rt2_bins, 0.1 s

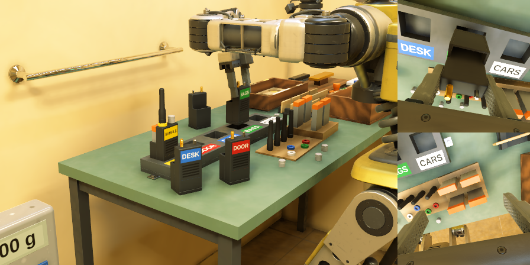R 337 -223 1037, 0 0 -100, 0 -100 0, 110. L 439 -28 943, -22 -1 -98, 6 -100 -1, 57. Base. Camera -425 1123 1276, 63 -71 -31, -75 -67 0

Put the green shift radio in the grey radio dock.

0 128 128 128 128 128 128 0 128 128 128 128 128 128 145 128 128 128
